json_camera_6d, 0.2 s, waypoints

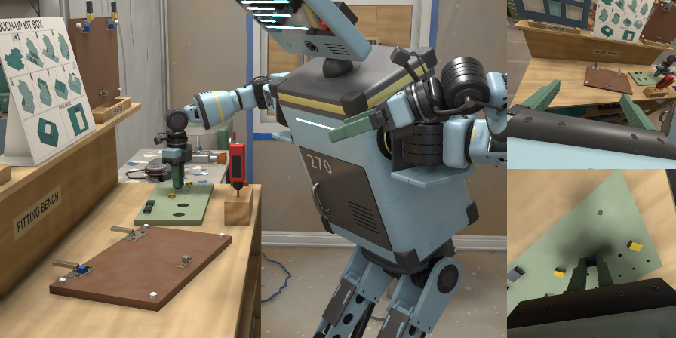R -244 45 2101, 0 97 23, 42 -21 88, 18. L 156 -69 1113, -87 30 40, 34 -22 91, 110. Base. Camera 600, 0 -97 -24
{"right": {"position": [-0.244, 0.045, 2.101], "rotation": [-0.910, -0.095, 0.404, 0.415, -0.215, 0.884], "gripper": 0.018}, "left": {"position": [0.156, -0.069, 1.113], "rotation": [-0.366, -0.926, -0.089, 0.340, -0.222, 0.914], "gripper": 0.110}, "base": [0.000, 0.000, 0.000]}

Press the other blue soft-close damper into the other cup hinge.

{"right": {"position": [-0.247, 0.027, 2.076], "rotation": [-0.910, -0.094, 0.404, 0.415, -0.215, 0.884], "gripper": 0.000}, "left": {"position": [0.156, -0.068, 1.113], "rotation": [-0.366, -0.926, -0.090, 0.341, -0.224, 0.913], "gripper": 0.110}, "base": [0.000, 0.000, 0.000]}
